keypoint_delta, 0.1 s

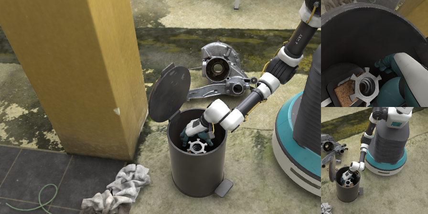R 51 1184 860, 14 99 -2, -97 14 20, 96, tips 15 -11 123, 21 104 125, 4 104 125, -13 105 122, -28 99 105. Camera 1441, -7 74 67, 100 9 0

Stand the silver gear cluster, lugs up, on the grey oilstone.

R501524501498500498499499500t500500500i500500500m500500500r500500500l499503498
